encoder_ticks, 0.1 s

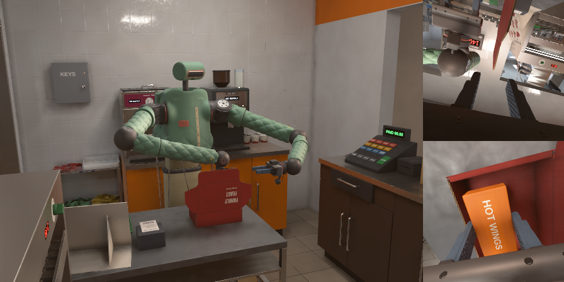R joints 85 25 -106 111 79 -75 1, 637 43 112, 0 0 -100, 100 -4 0, 55. L joints 54 57 -67 99 164 -54 85, 751 194 273, -4 -100 0, 100 -4 -3, 42. Torso joints 845. Base. Camera 2336 -551 775, -93 30 -19, 31 95 -2
3017,2333,844,3312,2942,1195,2056,55,2660,2700,1291,3172,3910,1430,3019,42,845,0,0,2048

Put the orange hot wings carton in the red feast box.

3011,2332,841,3309,2936,1198,2056,52,2660,2700,1291,3172,3910,1429,3019,42,844,0,0,2048
